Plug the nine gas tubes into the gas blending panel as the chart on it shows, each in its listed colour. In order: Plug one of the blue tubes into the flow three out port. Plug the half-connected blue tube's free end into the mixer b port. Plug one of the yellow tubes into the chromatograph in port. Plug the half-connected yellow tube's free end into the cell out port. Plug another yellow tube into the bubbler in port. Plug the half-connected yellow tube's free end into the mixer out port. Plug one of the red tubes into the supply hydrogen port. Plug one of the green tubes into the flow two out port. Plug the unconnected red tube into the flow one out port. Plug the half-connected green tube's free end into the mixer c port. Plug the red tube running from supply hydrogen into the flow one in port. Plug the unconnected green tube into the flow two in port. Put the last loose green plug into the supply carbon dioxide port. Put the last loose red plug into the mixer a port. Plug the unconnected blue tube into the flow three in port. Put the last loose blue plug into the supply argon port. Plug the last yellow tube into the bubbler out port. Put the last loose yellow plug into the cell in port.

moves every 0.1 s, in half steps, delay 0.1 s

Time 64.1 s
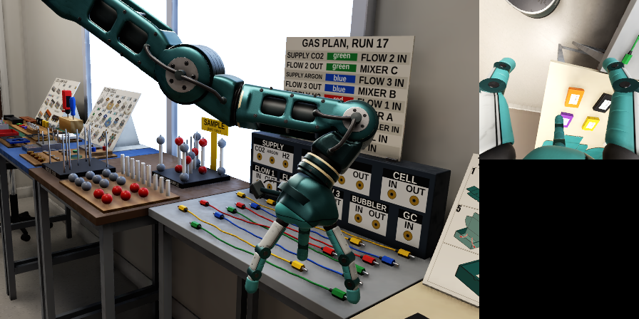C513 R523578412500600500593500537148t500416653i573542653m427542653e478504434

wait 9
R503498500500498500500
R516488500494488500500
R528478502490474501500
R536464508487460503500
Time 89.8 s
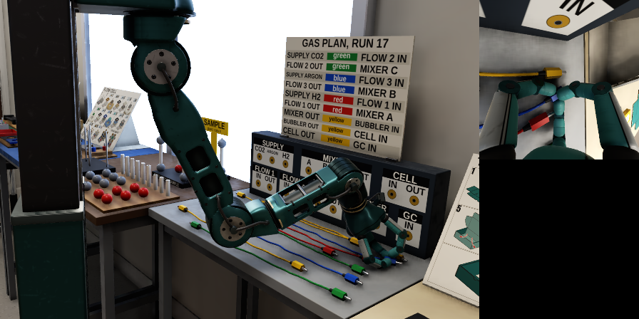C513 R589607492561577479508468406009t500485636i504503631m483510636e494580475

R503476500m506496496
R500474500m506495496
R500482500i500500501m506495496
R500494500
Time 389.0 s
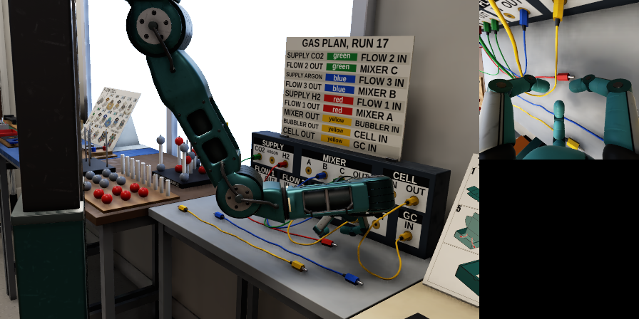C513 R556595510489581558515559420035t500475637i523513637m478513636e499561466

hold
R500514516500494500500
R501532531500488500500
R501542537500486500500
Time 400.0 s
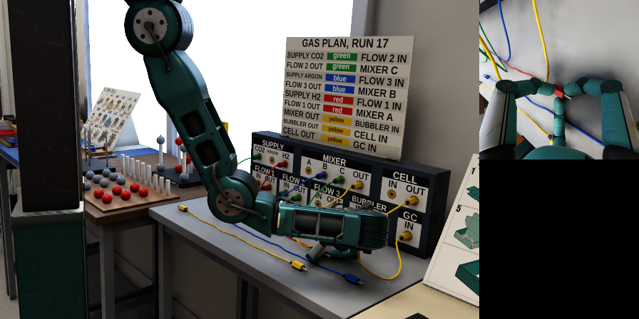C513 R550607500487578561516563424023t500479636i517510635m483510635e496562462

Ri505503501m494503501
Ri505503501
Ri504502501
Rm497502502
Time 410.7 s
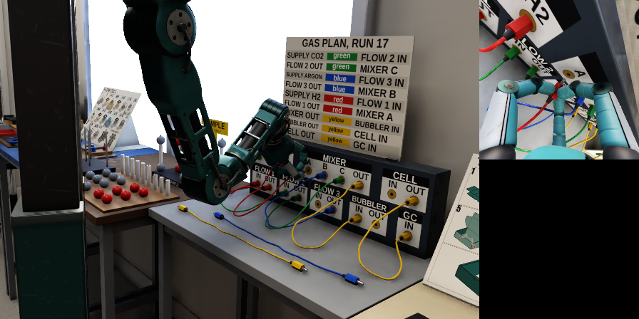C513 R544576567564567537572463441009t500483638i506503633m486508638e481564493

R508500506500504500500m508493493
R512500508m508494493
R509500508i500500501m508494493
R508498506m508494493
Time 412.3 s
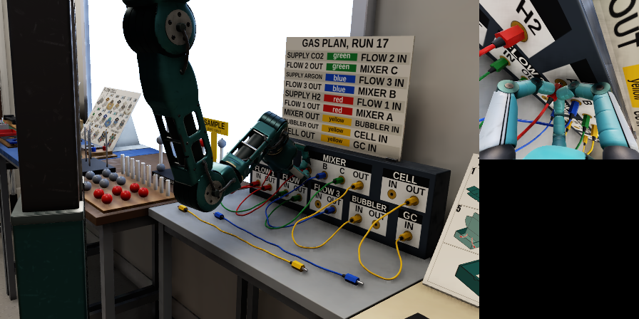C513 R548575570571550549569459441008t500484638i504502632m486508638e478566488

hold
R505496503t500508495i499499500m510494493
R504496502t500503497i505503502m505497496
Rt500498498i511506504m499501498
R504498502503500497500t500496499i513508504m496502499
R500500500509498489500
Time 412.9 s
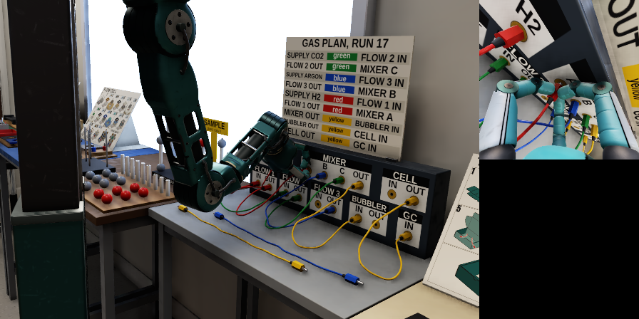C513 R548575570572550549569459441014t500482636i510506634m485508637e478566488

R496506498514496482500t500497500m496502500
R496506498517496480500t500499500i504502501
R497506497518496478500i501501501
R497508497520496477500
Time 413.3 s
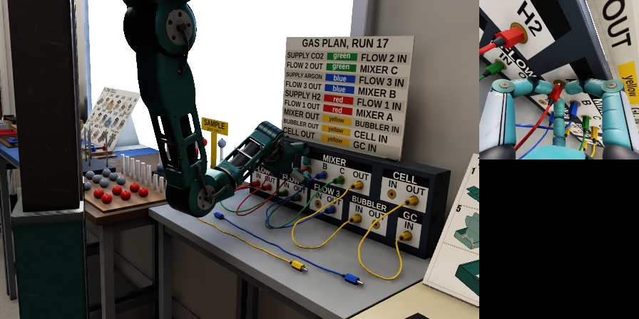C513 R548575570576535555565457438025t500479636i518510636m482510636e472569481

R497508497518496478500
R496508496518494478500
R496506496517496480500
R497504497511498485500
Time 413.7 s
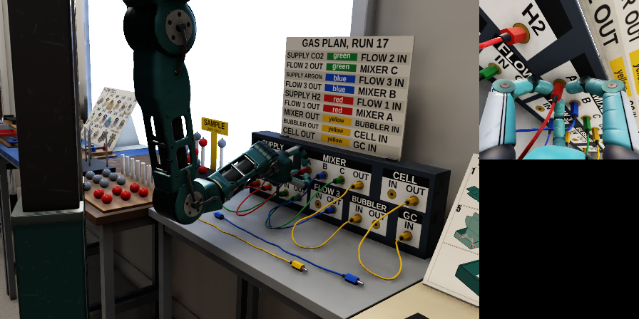C513 R547576570578514561560455434025t500479636i518510637m482511636e467570476

hold
hold
Rt500503500i497498500m502499500
Rt500505500i495497500m504498500
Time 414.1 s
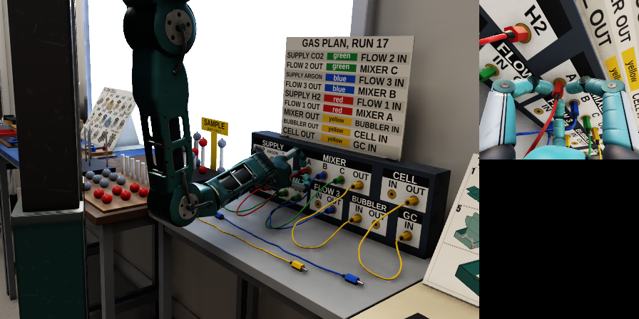C513 R547576569578508562558454433025t500479636i518510637m482511636e466570475

Rt500505500
Rt500504500i495497499m504498500
Rt500504500i495497499m504498500
Rt500501500i495497500m504498500
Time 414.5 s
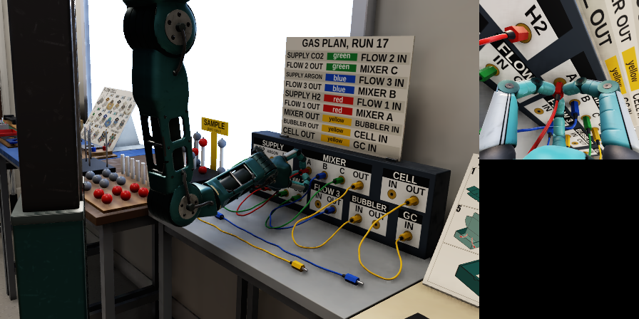C513 R547576569578509562558454433014t500485636i512507636m486508636e466570475

Ri499500500m501500500
Rt500507495i490494493m510494493
Rt500515489i482490483m519489484
Rt500519485i477487476m524486477
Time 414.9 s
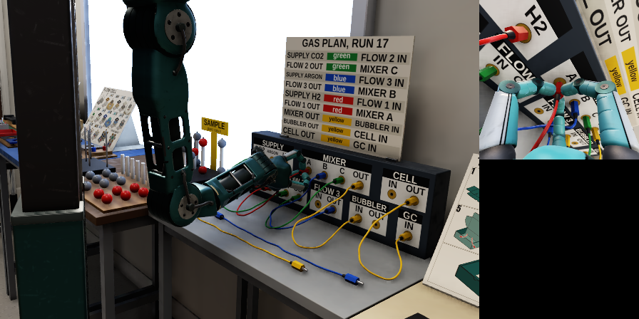C513 R547576569578508562558454433010t500486636i511506637m488507636e466570475

R501502501t500518486
hold
R504502504
R507504505i476486476
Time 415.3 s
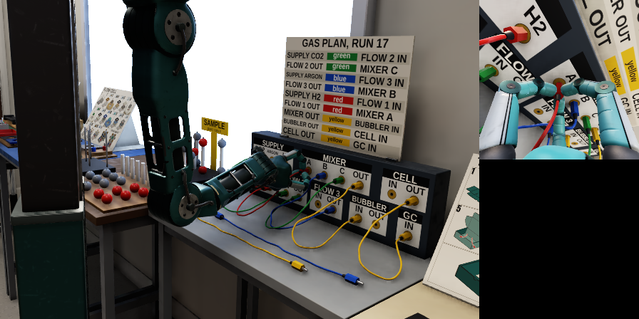C513 R547576570578508562558454433010t500487636i511506636m488507636e466570475

R509504508
R512504511
R515504514500500500500
R519504515
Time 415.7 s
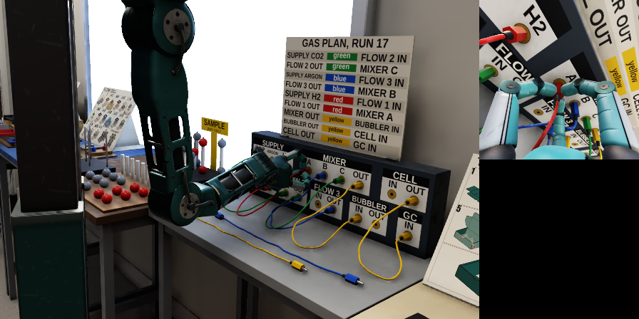C513 R547576570578508562558454433010t500487636i511506636m488507636e467570476

R520504517
R519504515500500500500
Ri477487478m523487479
R509504508t500512491i483490485m517490486
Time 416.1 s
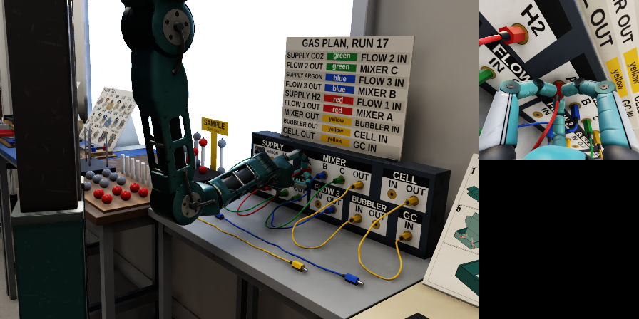C513 R548576571578507562558455432010t500487635i511506636m488507636e468570477

R505504503t500500498i497498495m503498496
R503504503t500491501i508505500m493504501
R501502501t500490501i510506500m491505501
R499500499t500489502i511506502m490506502
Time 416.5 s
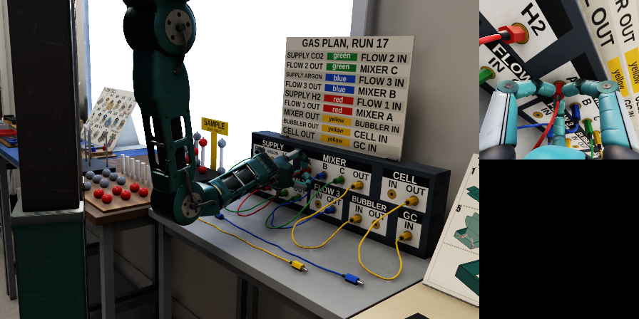C513 R548576571578508562558454433021t500480636i516509635m484509635e467570476

Rt500496500i506503501m493504501
Ri501501501m495503501
Rt500501500
hold
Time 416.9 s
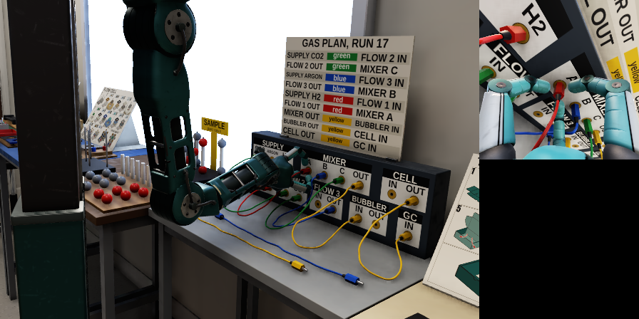C513 R548576571578508562558454433033t500476636i521512637m477513637e467570476

Rm500500501
R497500497t500501500m501499500
R484498488
R470494478m502499500
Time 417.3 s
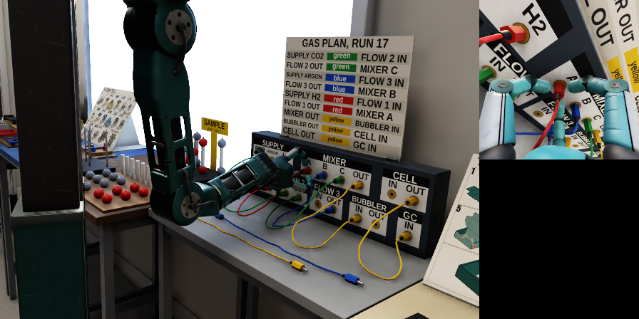C513 R547576570578508562558454433032t500477636i520512637m478513637e466570475

R465490472m502499500
R465486472
R466482474
R467478475
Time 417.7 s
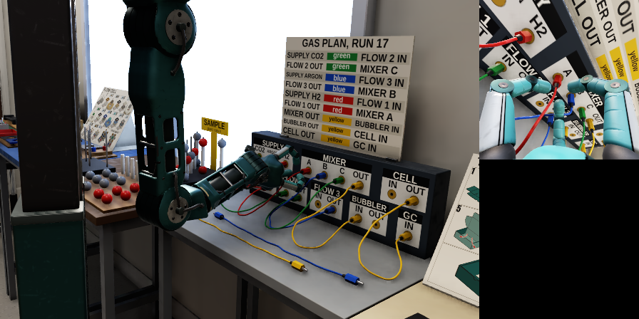C513 R539573564578508562558454433031t500477636i520512637m479512637e460570469

R465468472501504501500
R462460469501510504500
R461456465501516510500
R463456461502522514500
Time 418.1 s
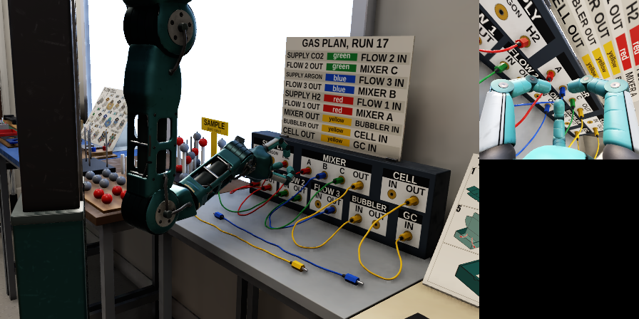C513 R531565557582511557555457429030t500477636i520512637m479512637e455570462

R469464444500530518500
R479474428500538521500
R495494413503542524500
R511512404503546527500
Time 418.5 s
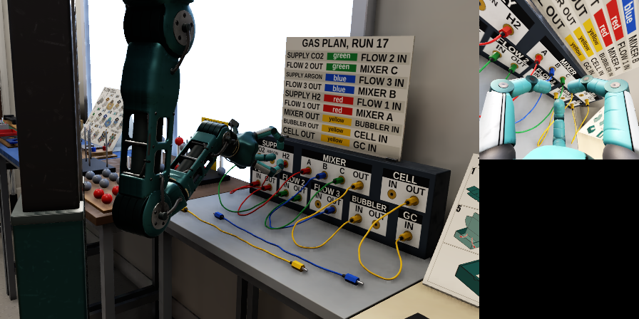C513 R527560542591524534541465416030t500477636i520512637m479512637e452569455

R529516403501548528500
R543512406501548528500
R558508411501548528500
R565504416500548527500
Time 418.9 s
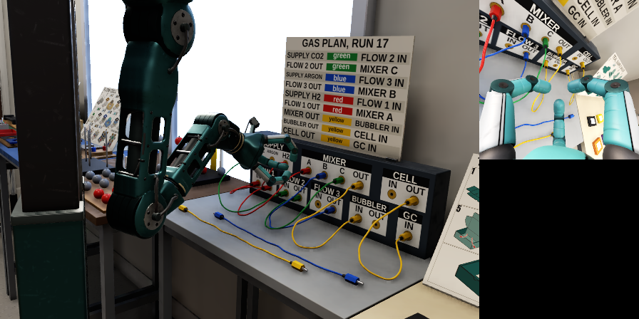C513 R535563520590543503516473405030t500477636i520512637m479512637e452569458

R567508416500548527500
R565516416501546528500
R555532417501546528500
R542548418500548530500
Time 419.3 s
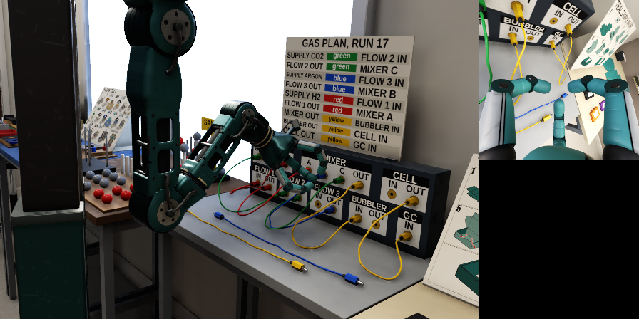C513 R547567501575561475488474404030t500477636i520512637m479512637e461570469

R529564421500548530500
R519572425500546527500
R516576430501540523500
R517576437502532520500
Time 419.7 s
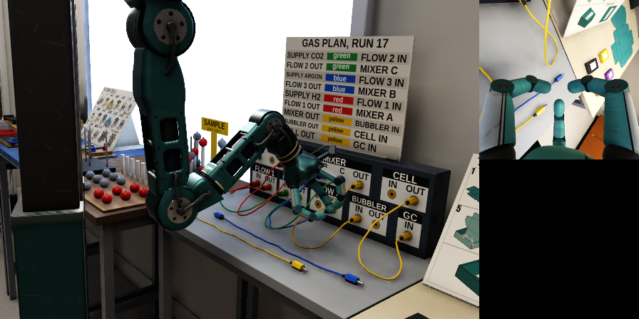C513 R551583484549574454463470412030t500477636i520512637m479512637e466570471

R514566453501520513500
R513552470500508506500
R507530486500502500500
R502510496
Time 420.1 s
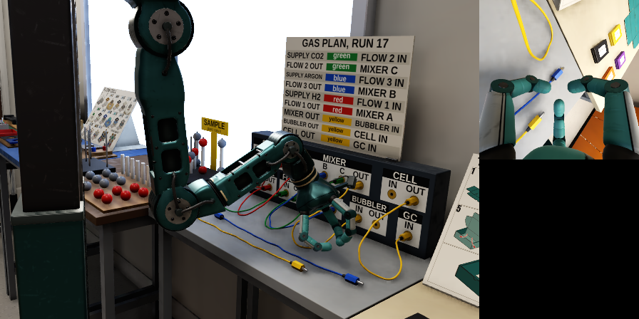C513 R554594476540577450456468416030t500477636i520512637m479512637e465570471

hold
hold
R508510491500498500500
R514522480500494500500
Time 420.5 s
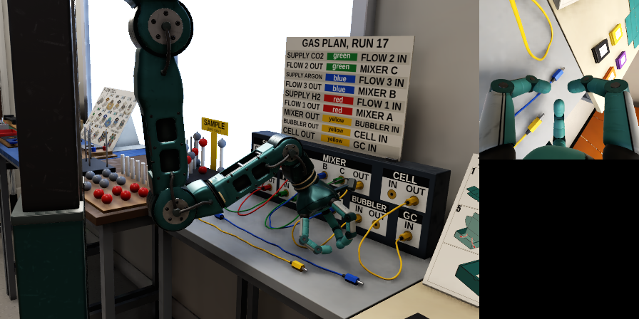C513 R554595475540577450457468416030t500477636i520512637m479512637e465570470

R519532473500490500500
R520536471500488500500
R518536476500492500500
R515534481
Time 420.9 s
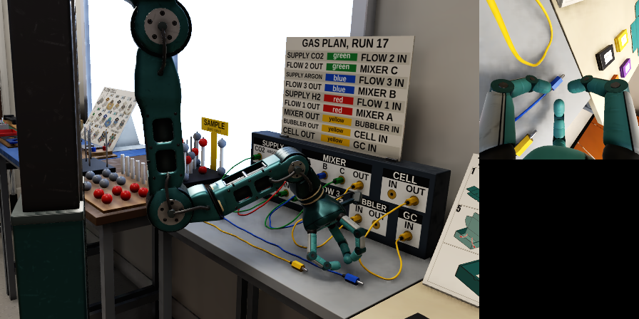C513 R558603470543577453463468413030t500477636i520512637m479512637e464570469

R511528488
R507518493
R503508497
hold
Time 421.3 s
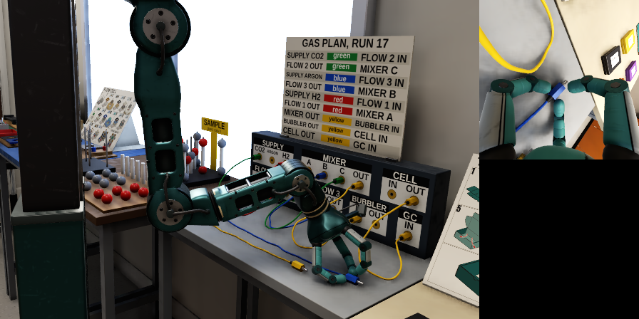C513 R560607468544577453463468413030t500477636i520512637m480512637e464570469

R499502499t500502501i497498500m503498500
Rt500504501i495497500m505497500
Rt500504500
Rt500504500i495497500m505497500
Rt500504500i495497500m505497500
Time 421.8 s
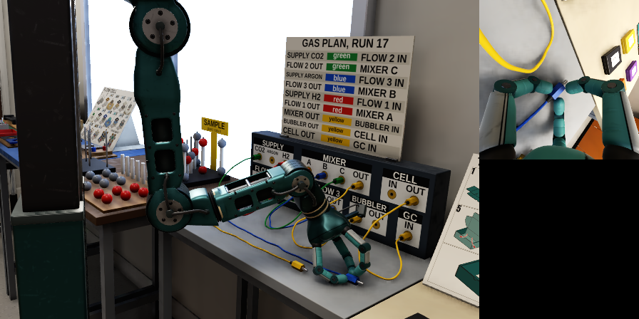C513 R560607468544577453463468413020t500481637i516509637m484509637e464570469

Rt500504500i495497500m505497500
Rt500499499i495497499m501500499
Rt500501498i498499498m503498497
Rt500504497i496498496m506496495
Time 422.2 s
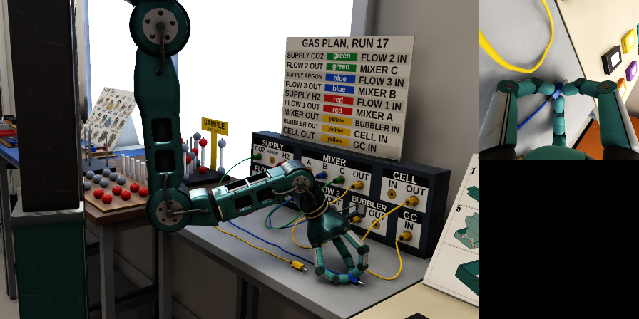C513 R560607468544577453463468413014t500482637i511506637m486508638e464570469

Rt500507496i494497494m509495493
hold
R500492500t500505497i499499499m506496496
R500484500t500504498i503502503m505497497
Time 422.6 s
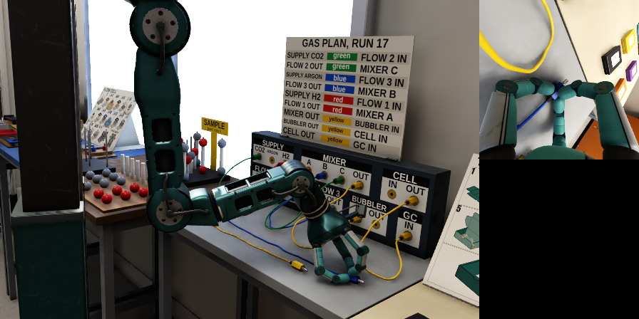C513 R560607468544577453463468413010t500483636i506503631m487508637e464570469

R500476500t500505497i503502503m506496496
R500474500t500503498i504502503m504497497
R500482500i502501501m504497497
Rm504497497
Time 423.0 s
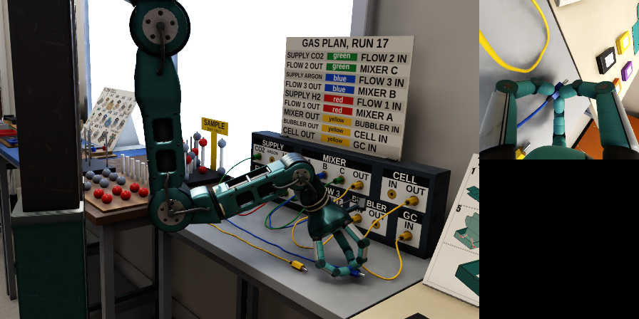C513 R560602468544577453463468413012t500483636i509505634m487508637e465570469

hold
hold
R498478513499492499500
R494454527497484500500
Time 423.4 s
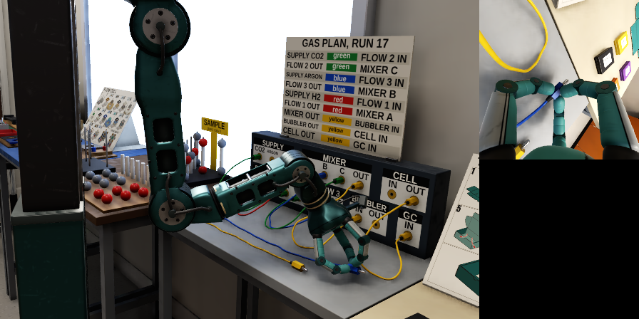C513 R560600469545576454465468412013t500483636i510506634m487508637e465570470

R489442539496466498500
R486440547496450498500i499499500m504497497
R484442549495442497500t500504497i498499499m505496496
R486446550495440497500i497498498m506496495
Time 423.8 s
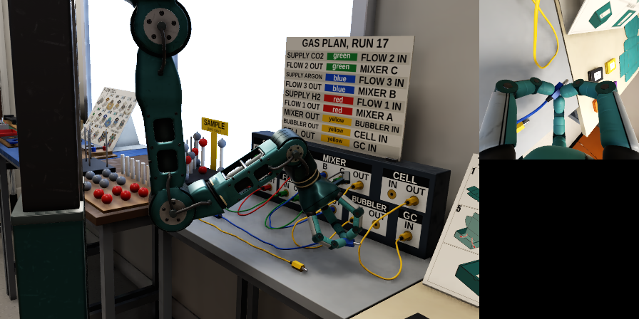C513 R557586480562573471500464407012t500483636i509505634m487508637e465570470

R482452556493438495500t500505497m507495495
R478458562495438494500t500506496i497498498m508495494
R469466573496440490500t500507496m509494494
R459474584498442483500m509494493
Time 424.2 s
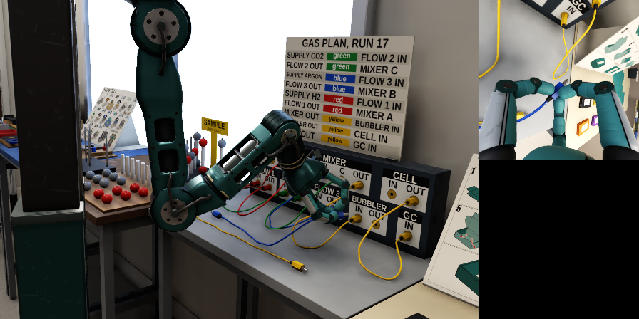C513 R553578493572569496534460415011t500483636i507504632m487508637e465570470

R452486588501442480500i499499500m509494493
R451494586501444480500m509494493
R452502588501450483500i500500501m509493493
R455510591499458487500m509493493
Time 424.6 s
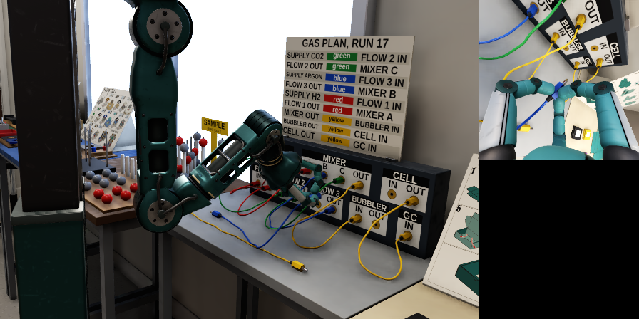C513 R542576513577558527559453434010t500483637i506504632m487508637e457570468

R458522591498468494500m509493493
R463528588494476500500m508493492
R477534582493484504500m508493492
R491536575493488507500m508493492
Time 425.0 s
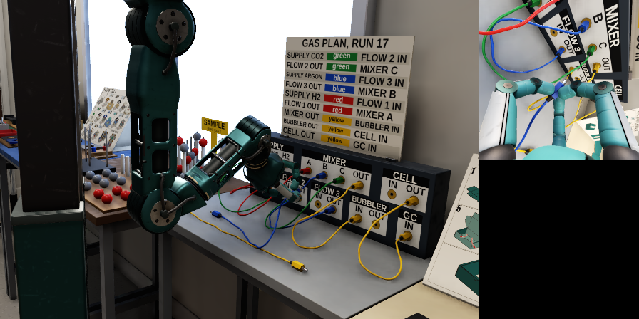C513 R535581533572558538569449448010t500483637i506504632m487508637e459570468

R508536560492492509500m508492493
R520532547491496511500t500507495i501500501m508492492
R529530539492500512500i501500501m508492492
R533530535492500512500i501500501m508492492
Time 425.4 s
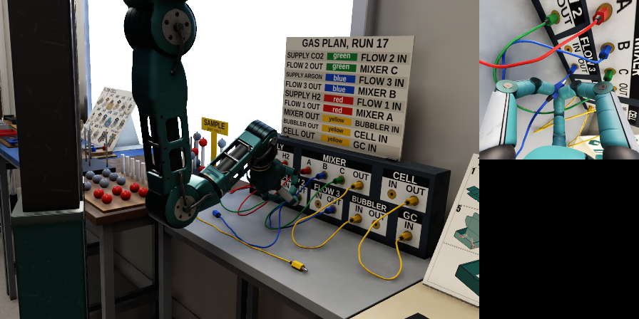C513 R538589544566566537574451454010t500483636i507504632m487508637e468570475

R533530535494500508500i501500501m508492492
R533530535497500505500i501500501m508492492
R532528536497500503500t500508496i497498498m511494493
R532524536
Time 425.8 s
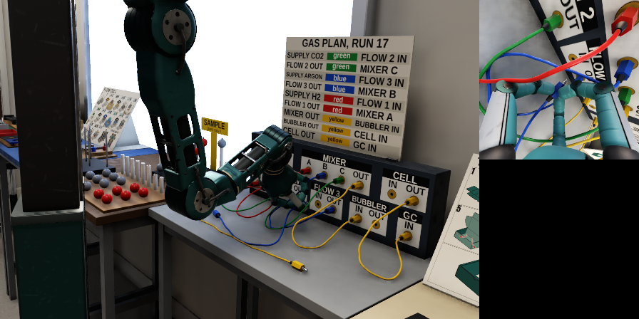C513 R546596553563570534576453456010t500483637i506504632m487508637e476568483

R529520536
R525516531t500506496i500500501m508495494
R514508519t500507496
hold
